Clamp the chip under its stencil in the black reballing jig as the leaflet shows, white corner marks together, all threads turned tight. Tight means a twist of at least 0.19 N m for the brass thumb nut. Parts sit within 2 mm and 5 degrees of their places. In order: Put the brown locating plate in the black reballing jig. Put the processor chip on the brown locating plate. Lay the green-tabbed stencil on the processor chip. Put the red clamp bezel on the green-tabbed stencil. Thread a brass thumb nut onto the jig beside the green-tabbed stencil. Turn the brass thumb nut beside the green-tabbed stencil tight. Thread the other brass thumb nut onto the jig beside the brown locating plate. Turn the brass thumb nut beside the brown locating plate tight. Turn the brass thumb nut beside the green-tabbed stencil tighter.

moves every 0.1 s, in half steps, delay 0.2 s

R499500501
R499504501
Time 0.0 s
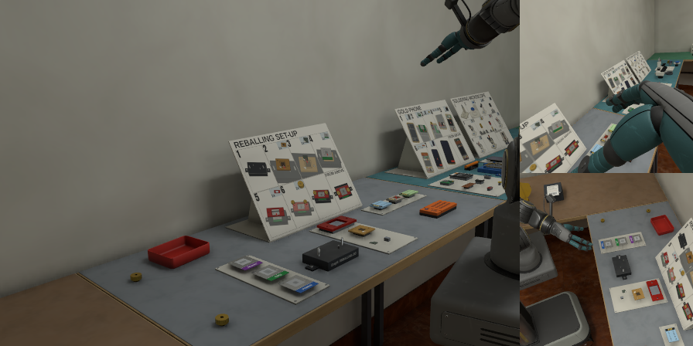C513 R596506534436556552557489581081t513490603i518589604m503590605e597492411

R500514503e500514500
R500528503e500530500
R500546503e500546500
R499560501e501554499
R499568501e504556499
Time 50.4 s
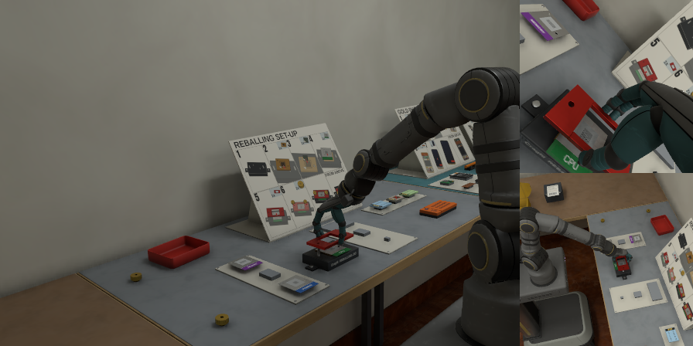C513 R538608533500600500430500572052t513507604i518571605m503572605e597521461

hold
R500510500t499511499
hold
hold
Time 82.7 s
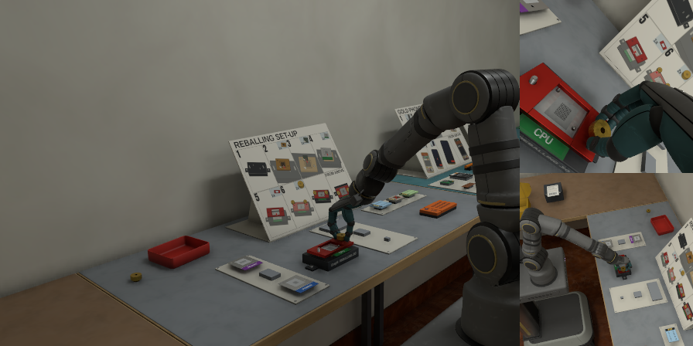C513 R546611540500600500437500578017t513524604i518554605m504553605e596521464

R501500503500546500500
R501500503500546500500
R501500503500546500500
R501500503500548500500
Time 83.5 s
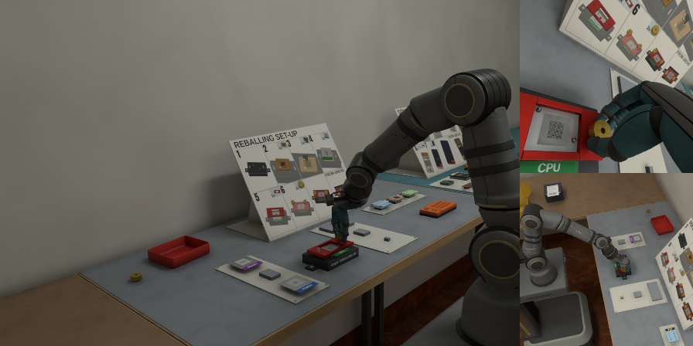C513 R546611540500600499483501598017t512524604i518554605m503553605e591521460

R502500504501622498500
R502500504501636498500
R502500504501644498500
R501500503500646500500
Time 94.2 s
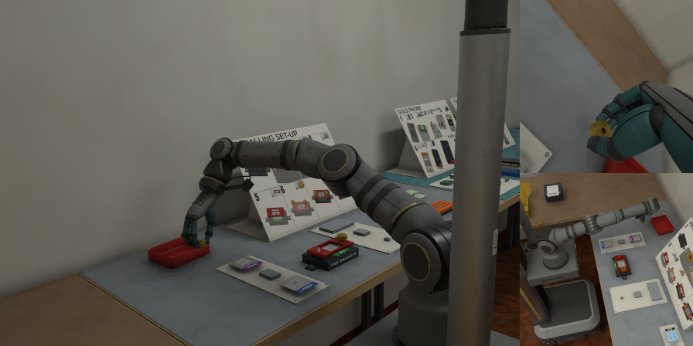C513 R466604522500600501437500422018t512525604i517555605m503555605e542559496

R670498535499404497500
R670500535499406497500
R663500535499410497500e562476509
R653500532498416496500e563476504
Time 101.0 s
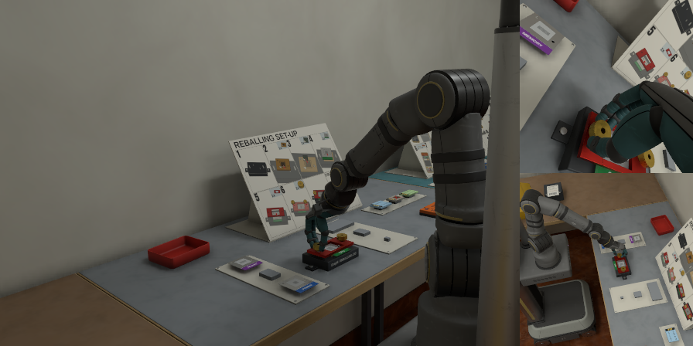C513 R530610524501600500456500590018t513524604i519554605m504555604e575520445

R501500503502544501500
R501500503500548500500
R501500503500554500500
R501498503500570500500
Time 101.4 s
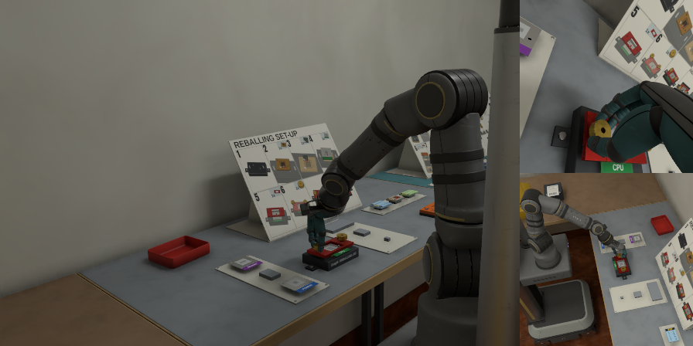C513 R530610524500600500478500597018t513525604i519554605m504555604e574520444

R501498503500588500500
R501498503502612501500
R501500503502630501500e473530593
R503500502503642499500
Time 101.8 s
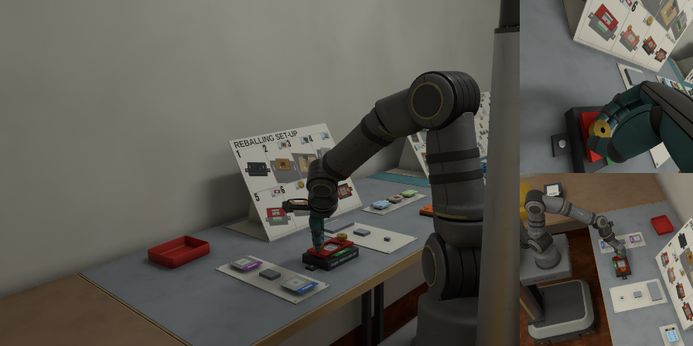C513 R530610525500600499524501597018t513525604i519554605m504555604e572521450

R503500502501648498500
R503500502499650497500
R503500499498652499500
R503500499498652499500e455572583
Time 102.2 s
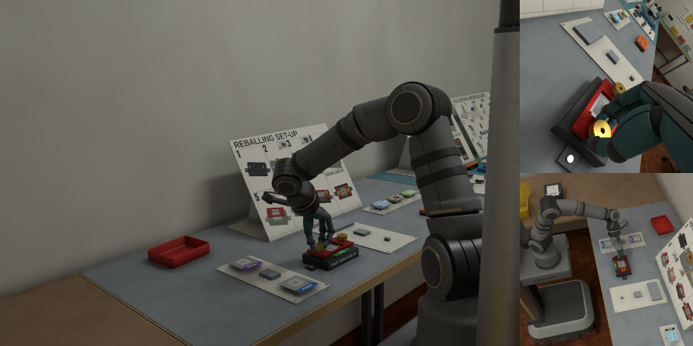C513 R530610525499600501580500561018t513524604i519554605m504555604e568526462

R504500498498650499500
R504500498498638499500e460558548
R504500498498624499500e459544525
R501498498500608500500e460532509
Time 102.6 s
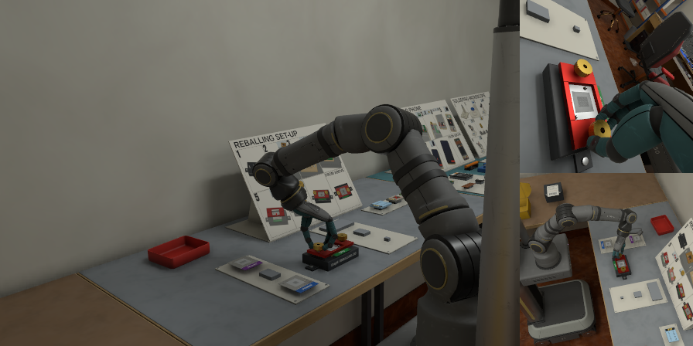C513 R530610525500600500596500473018t514524604i519554605m504554604e559539478

R502500497500594500500e460524499
R502500497500586500500e447520485
R502500497500580500500e432522475
R499498497502560501500e439518475
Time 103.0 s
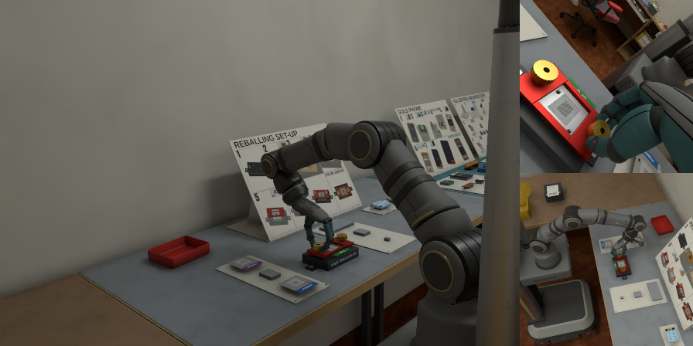C513 R531610525501600500572499430018t514524604i519553605m504554604e554543480

R498496499t502517495i499493498
hold
R500498500501504503500
hold
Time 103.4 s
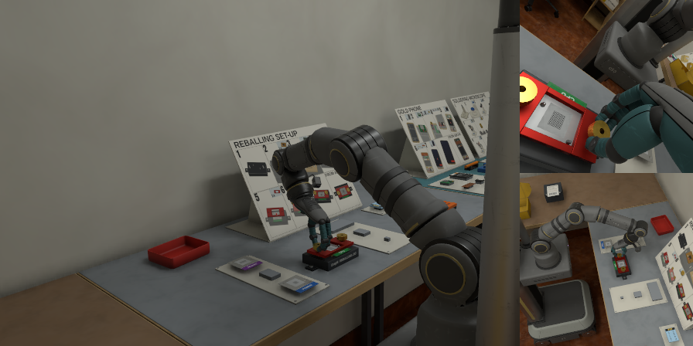C513 R531610525501600500546499411018t514523604i518553605m504553604e545546476

Rt500517495
hold
R500500500499498502500t500511497i499495498m500498499
R501500498499492502500t500502500i500499500m500499500
R500500500499480502500t500499500i500501500m500501500
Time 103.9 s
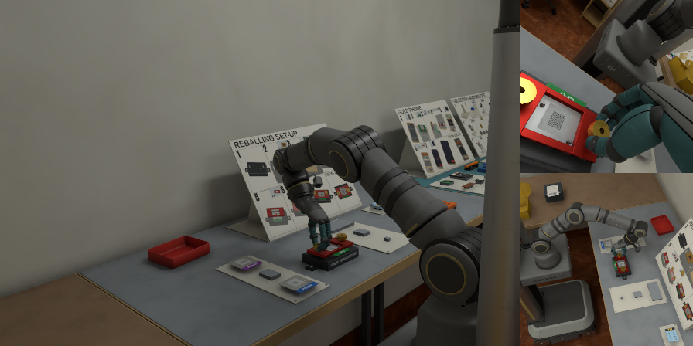C513 R531610525501600500545499411018t514523604i518554605m504554604e544547476

R500498500502464501500t500498500i500501500m500502500
R500498500502440501500i500502500m500503500
R500492500502406501500t500498500i500503500m500503500
R500486500500378500500t499496500i500506500m500504500
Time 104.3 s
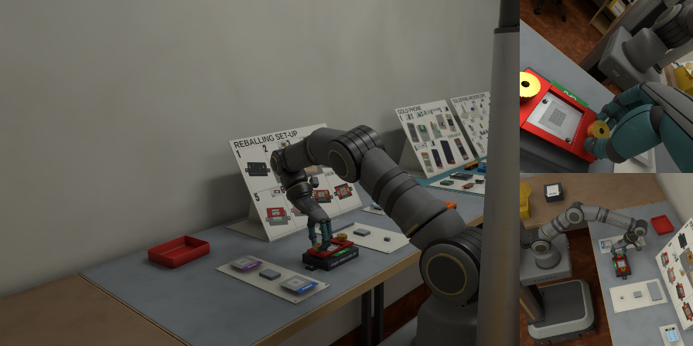C513 R530610525500600500559500419022t515521604i518556605m504556604e543546475

R500482500500358500500m500504501
R499482502501350498500t499497500
R499482502501348498500t499499500m500502501
R499484502501348498500i499500500
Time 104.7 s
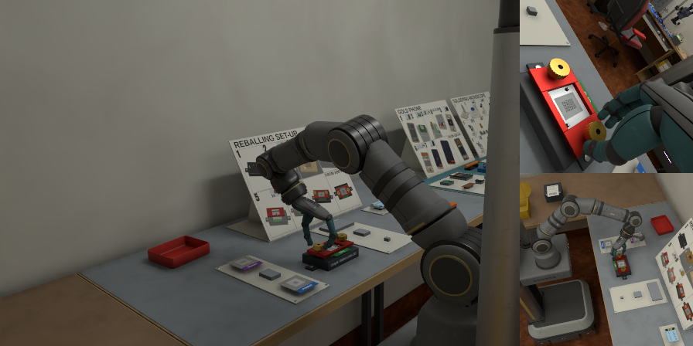C513 R530608525499600500594501466030t514518604i518561605m504560605e543541468

R499488502501348498500t499500500m500501500
R498494499500346500500
R498498499500346500500
R499500497500348500500
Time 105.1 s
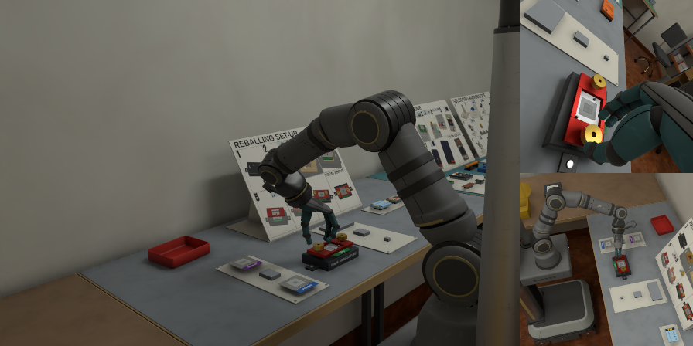C513 R530606525500600500589500546032t513517604i518562605m504561605e551529455

R499500497500350500500
R499500497500360500500
R499498497502378501500
R500498500502400501500
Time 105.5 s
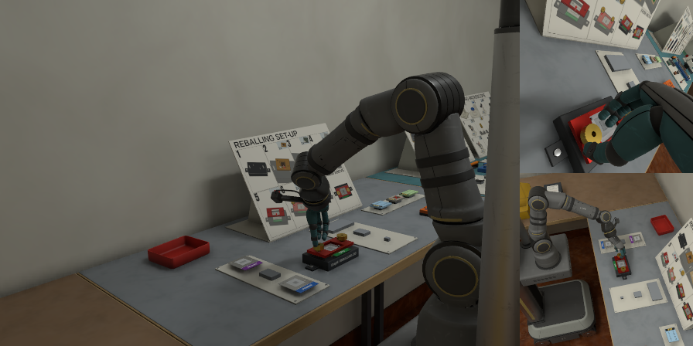C513 R530606525500600499526501597032t513517604i517561605m504561605e566521446

R502498501502418501500
R502498504502430501500
R501498503502436501500
R502498504502438501500
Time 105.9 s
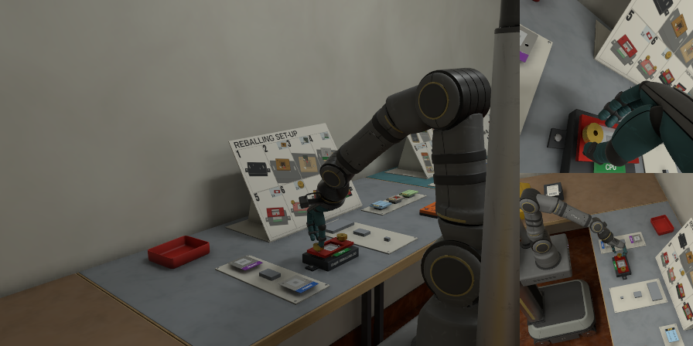C513 R530606524501600499471501596032t513517604i517561605m504561605e574520442

R501498503500436500500
R501500503500426500500
R499498502499408502500
R497498501501386503500
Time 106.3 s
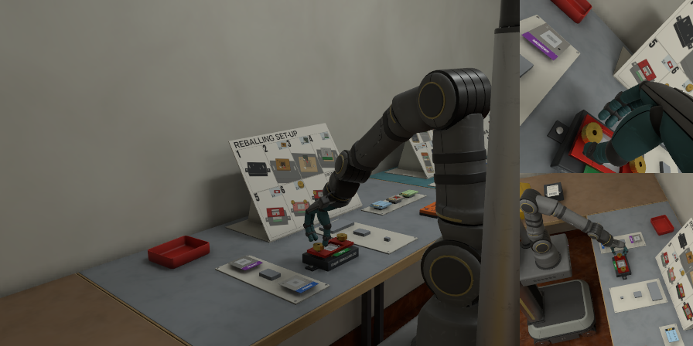C513 R530606524501600499441501580032t513517604i517561605m504561605e575520443

R496496502502368504500
R496496502502356504500
R499498502501350503500
R500500500499348502500
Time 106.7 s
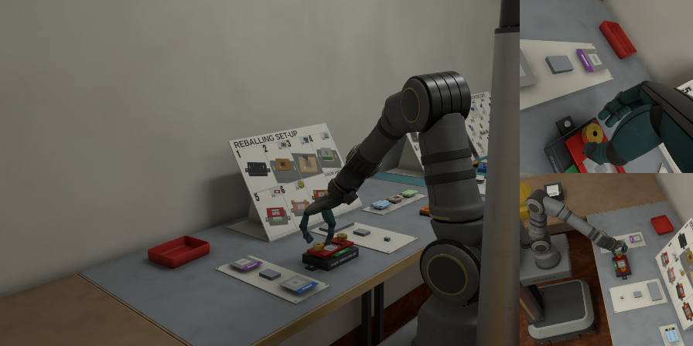C513 R530606524501600500403501523032t513517604i517561605m504561605e568523453

R503502499497348501500
R503504499497348501500
R503508499497348501500
R503512499498348499500e451574568
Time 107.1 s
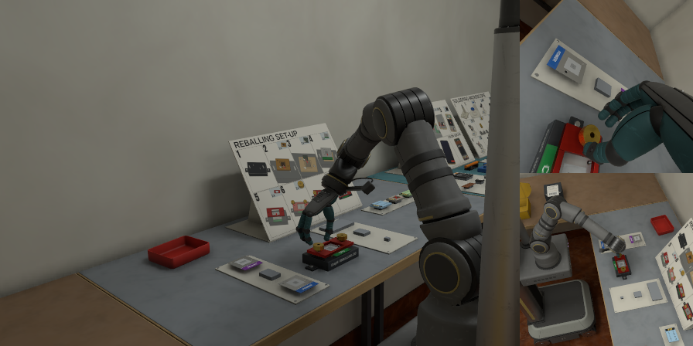C513 R530606524500600501412500453032t513517604i517561605m504561605e562529465

R502516501498348499500e455568551
R502516501498358499500e470554540
R501514503498378499500e488536531
R501512503500398500500e502520521
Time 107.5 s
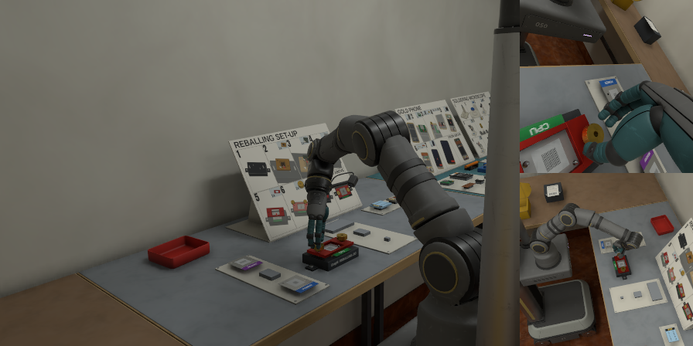C513 R530608524500600500476500403032t513517604i517561605m504561605e555540477

R500510500500414500500e516512519
R500506500501438498500e520506516
R499502502501464498500
hold
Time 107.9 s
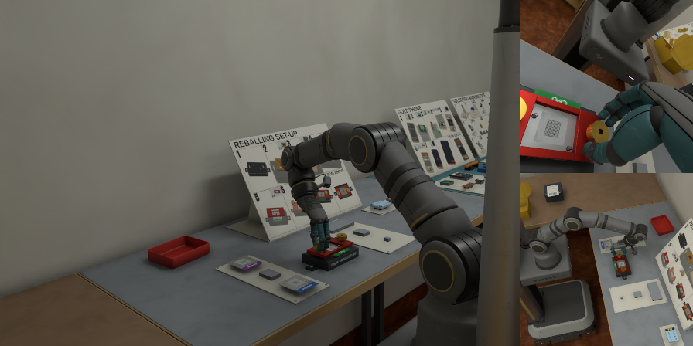C513 R531610524500600499533499405032t513517604i517561605m504561605e554545481

hold
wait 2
Rt500504500i500496500m500496500
Rt500510500i500490500m500495500
Rt500505500i500495500m500495500
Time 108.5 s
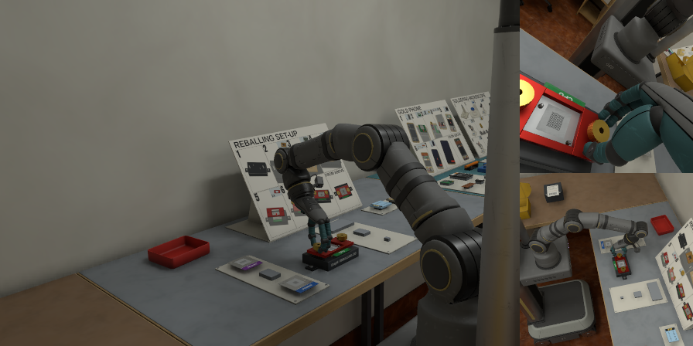C513 R530610525500600500542500409032t513517604i517561605m504561605e556545483

Rt500504500i500495500m500495500
Rt500499500i500500499m500495500
Rt500504499i500496499m500499500
Rt501512497i500492498m500499499
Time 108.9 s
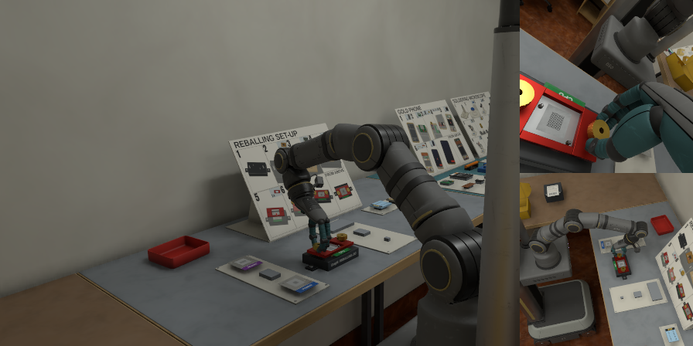C513 R530610525500600500542500409021t513522605i517556606m504555605e556545483

Rt501516495i500489497m500498498
R500498500500508500500m500497498
R501498498500528500500t501515496i499489497m500496499
R501498498500556500500
R501498498500592500500t502516496i499489497
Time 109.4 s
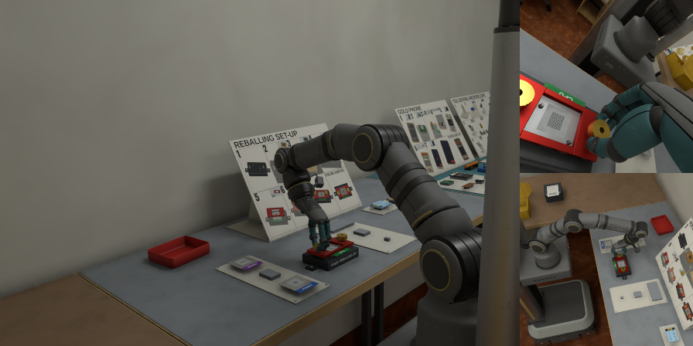C513 R530610525500600500541500409018t513524604i518554605m504554604e556545483

R501500498502620501500t503517495
R501500498499640502500
R498500499499646502500t503518494i499488496
R498498499499650502500i499489496
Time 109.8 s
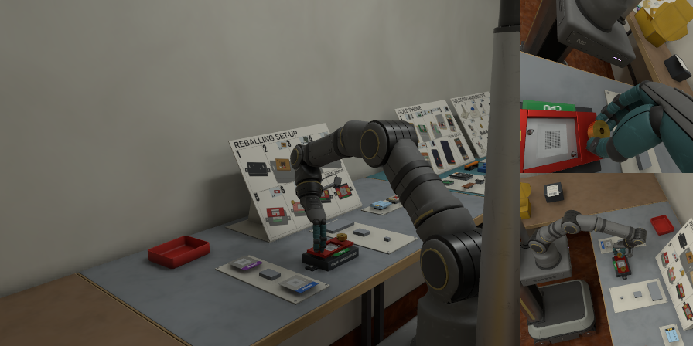C513 R531610525501600500494500400018t512523604i518554605m503553605e560544483

R498498499499650502500
R498498499500650500500
R498498499500648500500
R498498499500648500500
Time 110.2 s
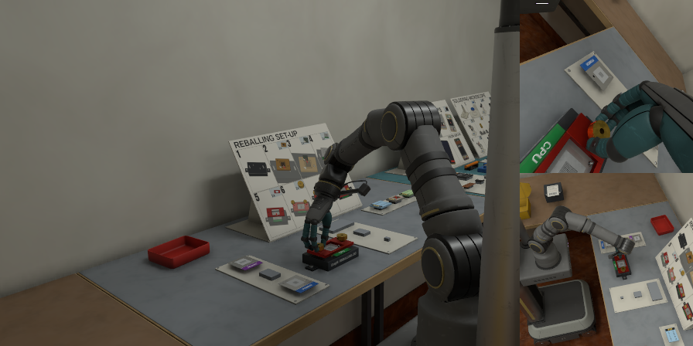C513 R530610524500600500423500436018t512523604i518553605m503553605e568535476

R500498500502646501500
R500500500502644501500
R500500500502634501500
R500498500502612501500
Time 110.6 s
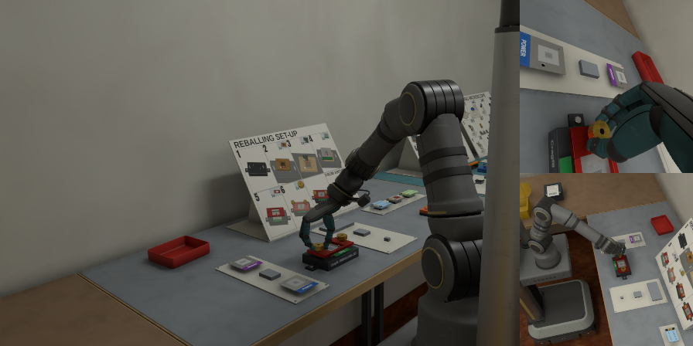C513 R530610524500600500401500511018t512523604i518553605m503553605e572525461

R500498500500590500500
R500498500500568500500
R500500500500554500500
R499500502503544499500
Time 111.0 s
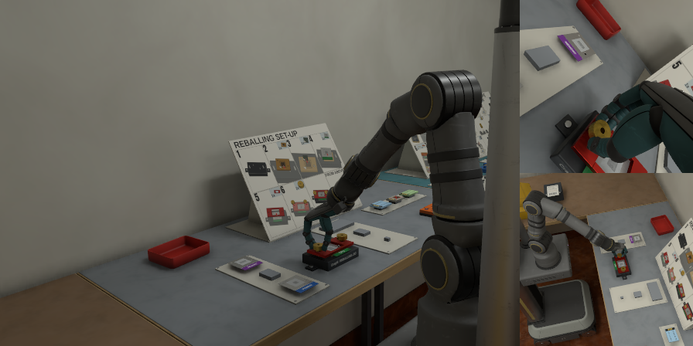C513 R530610524500600499425500567018t512524604i518554605m503554605e574521448

R499500502501540498500
R499498502501538498500t504516495i499487496m500495498
R497498501500538500500
R498498499500538500500
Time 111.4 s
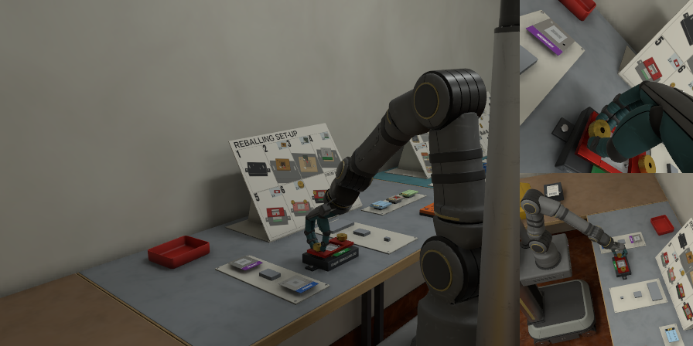C513 R530610524500600500445500583018t512524604i518555605m503554605e574520445

R498500499500538500500
R499500502500538500500
R499500502500540500500
R499498502500542500500
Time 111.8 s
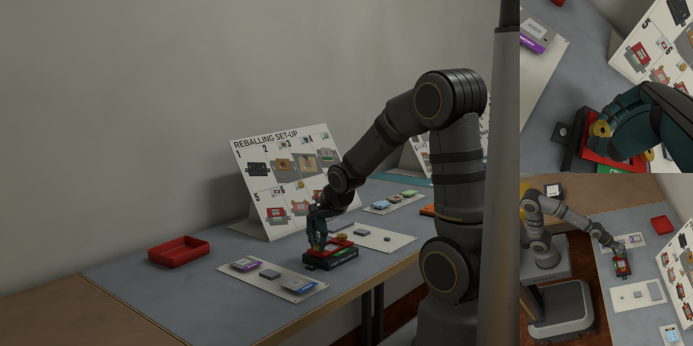C513 R530610524500600500463500593017t513524604i517555605m503554605e574520444

R499498502500546500500
R499498502502554501500
R499498502500568500500
R499498502500592500500
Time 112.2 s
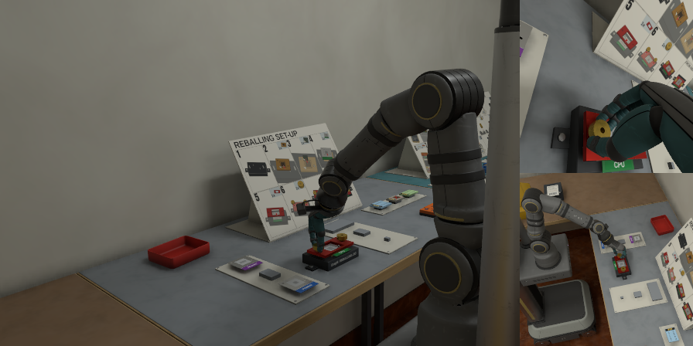C513 R530610525500600500485500599018t513524604i517555605m503554605e573520444

R501500503501614498500
R501498503501634498500
R502500501501644498500
R500500500500648500500
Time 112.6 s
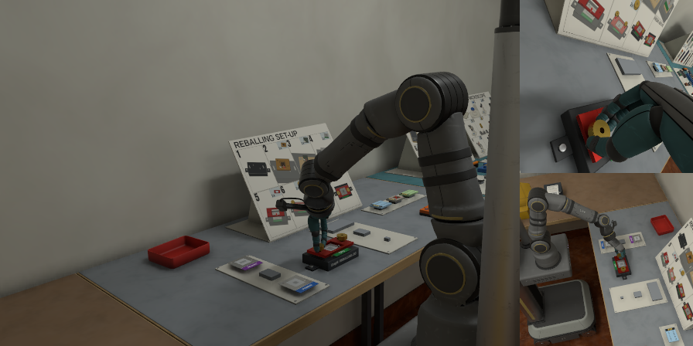C513 R530610525500600500542500591018t514524604i517554605m503553605e565522449

R500500500500650500500
R500500500498650499500
R501500498498650499500
R501500498497650501500
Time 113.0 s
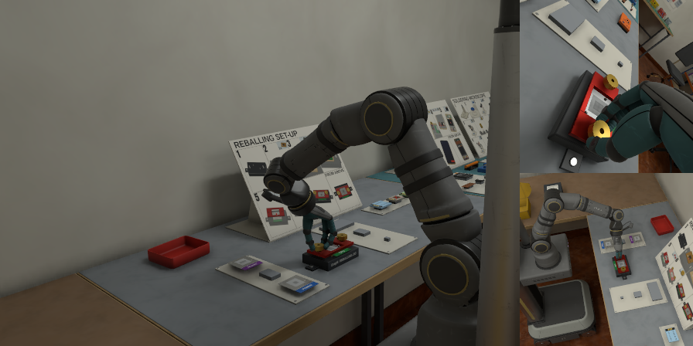C513 R530610525499600501591500542018t513523604i517554605m503553605e556527457

R501500498497648501500
R501500498497646501500
R501500498497638501500t502517494
R501500498497620501500e501542544
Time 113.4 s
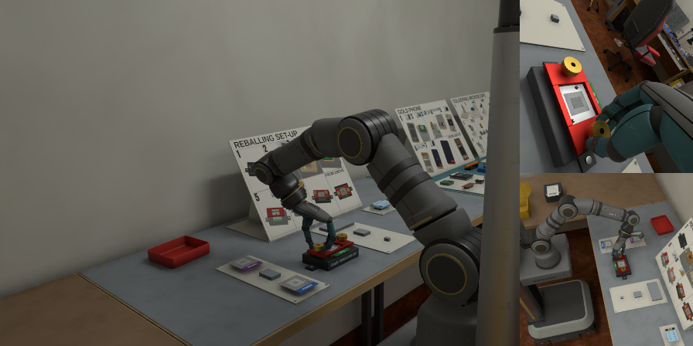C513 R530610525500600501593500463018t513523604i517554605m503553605e547538469

R501500498497594501500e484534520
R500498500496558502500
R498498499499530502500
hold
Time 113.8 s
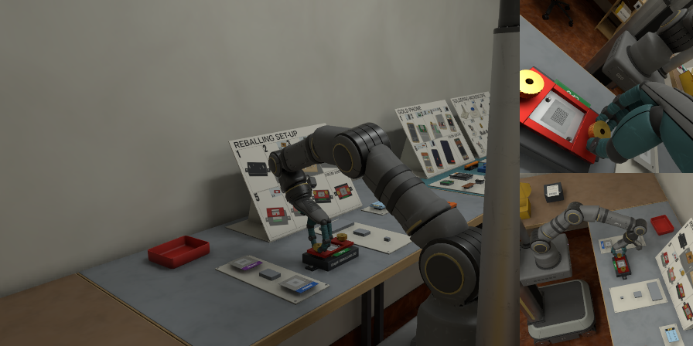C513 R531610525501600500553500415018t512523604i517553605m503553604e546545476

hold
R500498500499500502500
hold
hold
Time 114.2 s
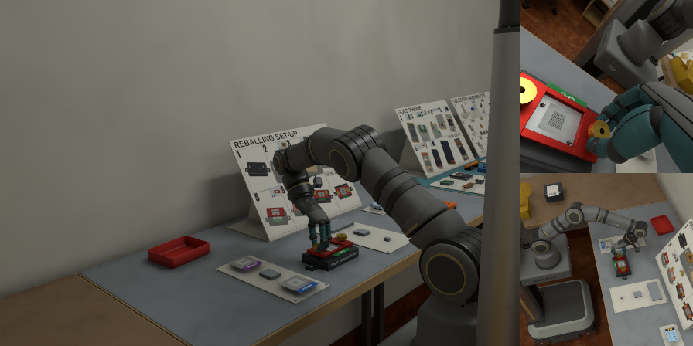C513 R531610525501600500546500411018t513523604i517553605m503553604e544546476

R500498500500494500500t502516496i500490497m501498499
R500498500500486500500t501507499i500495499m500499500
R500498500500470500500t500499500i499500500m499500500
R500498500500450500500i499501500m500501500
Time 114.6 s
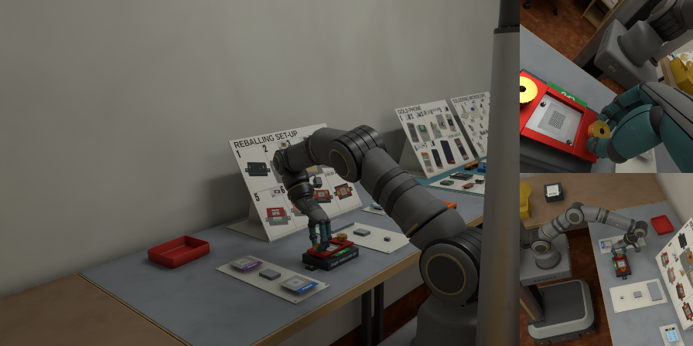C513 R531610525500600500547500412018t513523604i518554605m503553605e545547476

R500494500500418500500t500498500i500502500m500502500
R499488502500386500500t500498500i500502500m500503500
R499484502500364500500t499497500i500503500m500504500
R499482502500352500500t499495500i500505500m500506500
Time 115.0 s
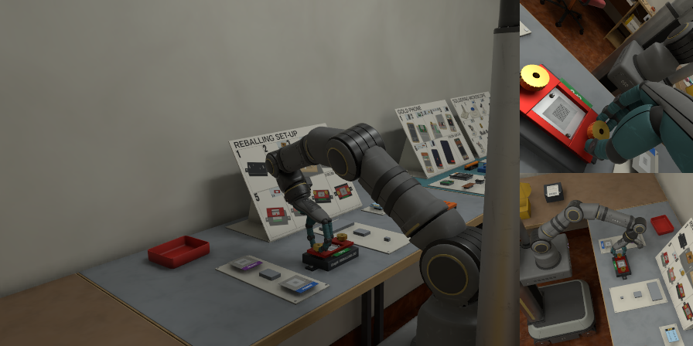C513 R531610525500600500571500429022t513520604i517556606m503555605e543545474

R498482499500348500500t500497500
R498482499501348498500t500499500
R498486499501348498500
R497492501501348498500m501501500
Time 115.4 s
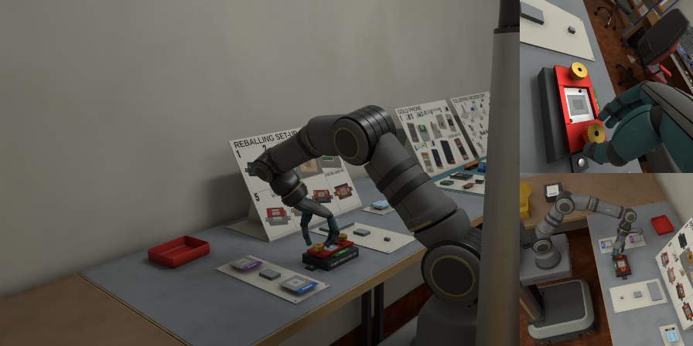C513 R531607525499600500600501500031t513517604i517561606m503561605e545536463

R497498501500348500500
R497500498500348500500
R499500497500350500500
R499500497500354500500
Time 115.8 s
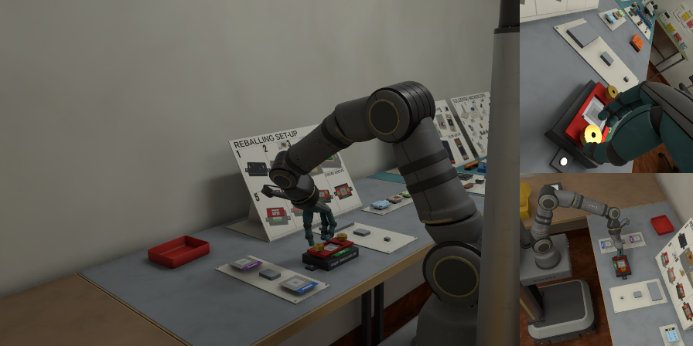C513 R530606525500600500567500574032t513517604i517561606m504562605e557525451

R499498497502372501500
R501498498502394501500
R502498501501414503500
R502498501501428503500
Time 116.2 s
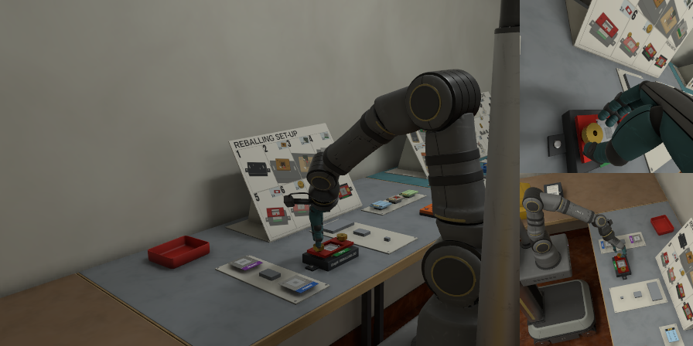C513 R530606524501600499497501600032t513517604i517561606m504562605e571520444

R502498504502436501500
R502498504502438501500
R501500503501436498500
R499498502500432500500
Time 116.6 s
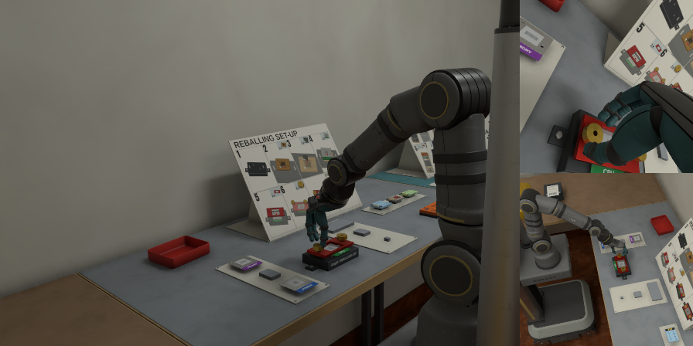C513 R530606524500600500458500591032t513517604i517561606m504562605e575520442

R499498502500414500500
R499498502501396503500
R496496502501374503500
R496496502502360504500
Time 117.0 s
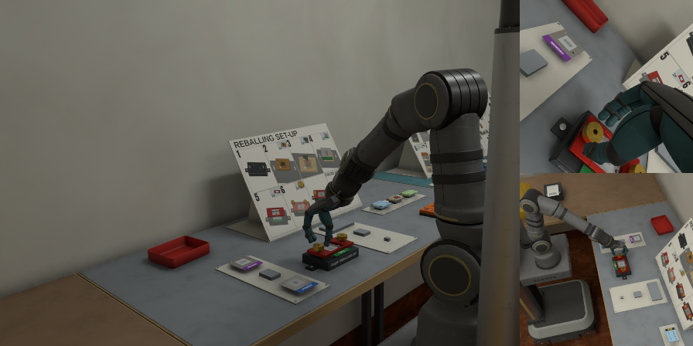C513 R531607524502600499426502568032t513517604i517561606m504562605e574520444

R499498502501352503500
R502500501501348503500
R502502501499348502500
R503502499497348501500
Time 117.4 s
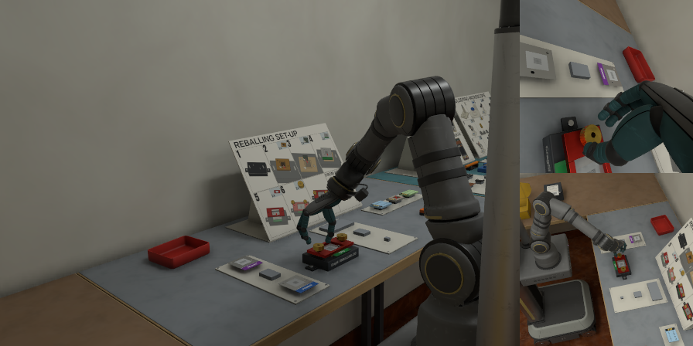C513 R530606524501600501400501500032t513517604i517561606m504562605e567524456

R503506499498348499500
R503512499498348499500e450574573
R502516501498348499500
R502518501498352499500e459562545
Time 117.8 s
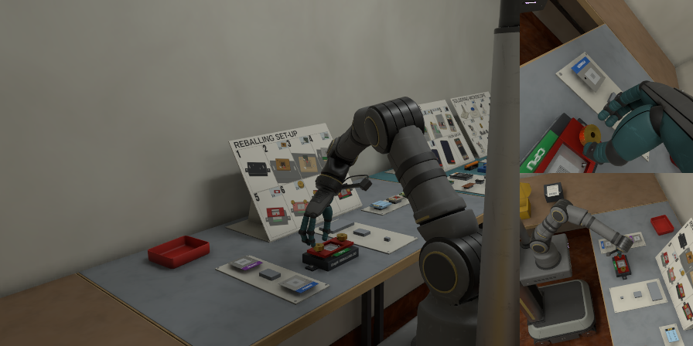C513 R530606524500600501433501426032t513517604i517561606m504562605e560533471

R500514500498372499500e478542531
R502512501498392499500e494526523
R501510503498410499500e511516520
R499508502501430498500e521510519
